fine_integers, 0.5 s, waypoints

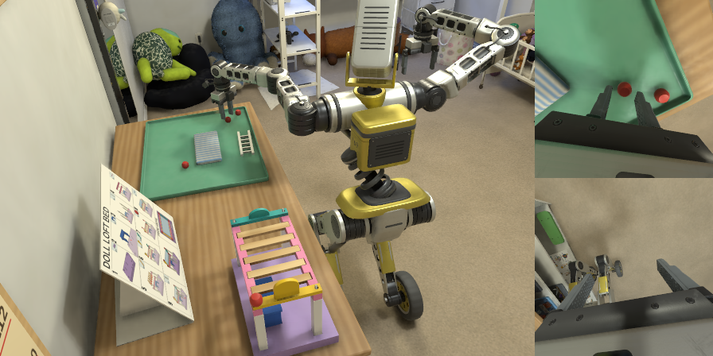R 320 -338 220, 0 0 -100, 0 -100 0, 110. L 563 415 45, 0 0 -100, 63 -77 0, 40. Base. Camera -1104 559 913, 79 -14 -60, -23 -97 -8
32032,-33834,22039,31413,-23,3,11000,56286,41542,4460,29570,10577,-60,4024,0,0,0

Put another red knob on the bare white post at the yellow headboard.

32029,-33825,22045,31406,-18,-3,11000,56228,41538,2396,29647,10507,13,4024,-62,1,0
